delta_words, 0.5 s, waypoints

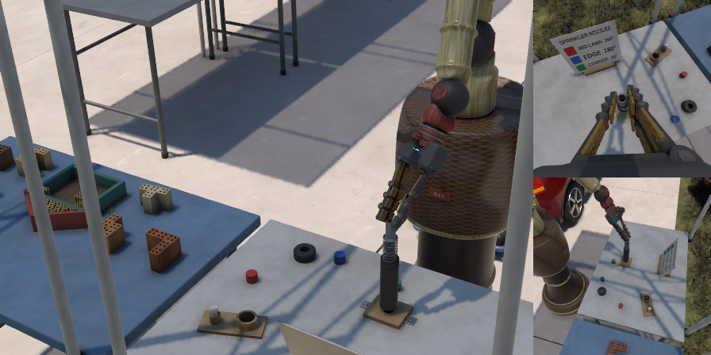R 216 1003 1475, -46 80 -38, -62 2 79, 20. Camera 2070, -3 52 86, 100 5 0

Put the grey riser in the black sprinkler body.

R left 1 down 72 away 1 tipaway 0 close 10
